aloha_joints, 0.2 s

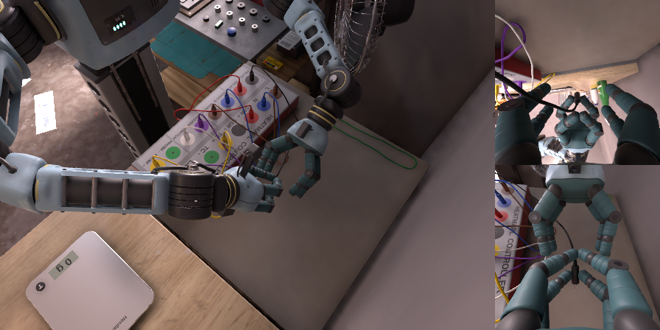R joints 89 45 -100 86 -58 47 -153, 571 -90 135, 17 66 -73, 98 -9 15, 0, tips 19 -6 130, 19 8 130, -19 9 131, -19 -16 131. L joints 62 19 -64 61 -66 59 10, 574 -52 120, -1 -87 -50, 98 -9 15, 76, tips 19 46 131, 19 -46 131, -19 -45 131, -19 45 131. Torso joints 731. Base. Camera 745 -328 751, -34 35 -87, 77 64 -4
[1.085, 0.326, -1.124, 1.063, -1.146, 1.037, 0.170, 0.68, 0.019, 0.046, 0.131, 0.019, -0.046, 0.131, -0.019, -0.045, 0.131, -0.019, 0.045, 0.131, 1.557, 0.783, -1.738, 1.493, -1.010, 0.817, -2.668, 0.00, 0.019, -0.006, 0.130, 0.019, 0.008, 0.130, -0.019, 0.009, 0.131, -0.019, -0.016, 0.131, 0.731, 0.000, 0.000, 0.000]

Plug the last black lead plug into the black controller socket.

[1.074, 0.283, -1.137, 1.035, -1.160, 1.007, 0.164, 0.58, 0.019, 0.041, 0.131, 0.019, -0.041, 0.131, -0.019, -0.040, 0.131, -0.019, 0.040, 0.131, 1.557, 0.783, -1.739, 1.494, -1.010, 0.817, -2.668, 0.00, 0.019, -0.004, 0.129, 0.019, 0.005, 0.129, -0.019, 0.003, 0.130, -0.019, -0.011, 0.130, 0.731, 0.000, 0.000, 0.000]
